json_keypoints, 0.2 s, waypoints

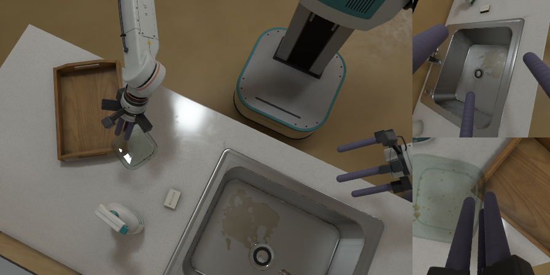R 737 -403 116, 51 -15 -85, 41 -82 39, 17. L 609 172 266, 50 -67 -55, -86 -42 -28, 116. Camera 869 -84 1158, -21 -9 -97, -44 90 1
{"right": {"points": [676.1, -384.5, 217.6, 729.3, -387.5, 108.5, 744.4, -417.8, 122.9]}, "left": {"points": [549.1, 251.5, 332.8, 550.5, 143.2, 247.4, 668.0, 200.0, 285.6]}}

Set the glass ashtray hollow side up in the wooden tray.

{"right": {"points": [659.7, -434.4, 218.0, 713.7, -444.2, 110.4, 723.4, -467.5, 120.9]}, "left": {"points": [548.7, 252.1, 332.7, 550.3, 143.8, 247.3, 667.7, 200.7, 285.6]}}
